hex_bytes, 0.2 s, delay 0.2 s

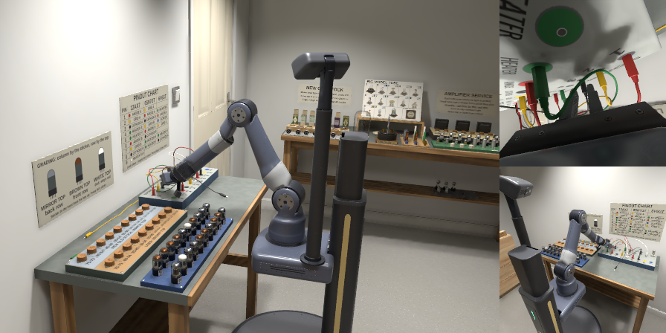R -349 691 1956, -51 53 68, -81 -2 -59, 19. Base. Camera 767, 1 29 96, 100 -3 0

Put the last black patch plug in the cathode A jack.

6CF7EA6287F98287F1D2B800800800
